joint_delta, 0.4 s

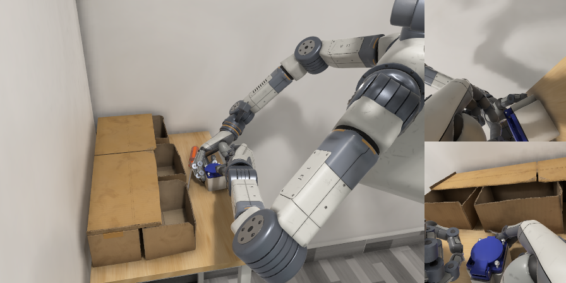R joints 78 18 -132 59 -160 -41 -65, 445 34 25, -49 57 -66, 73 68 4, 57, tips 14 10 125, 24 82 126, 6 82 126, -11 43 56, -22 42 51. L joints 23 54 -63 115 45 -4 -76, 420 37 76, 88 -29 -37, 30 95 -1, 0, tips 18 -37 107, 19 -52 108, 6 -44 68, -10 -41 61, -21 -40 55. Torso joints 541. Camera -1 770 620, 46 -74 -49, -84 -54 2

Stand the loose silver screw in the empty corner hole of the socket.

R500500500500500500500485t501506500i500496500m500497499r500499502l501499502 L490491507490493506498500t500497499i500502499m500500500r500500500l501501501
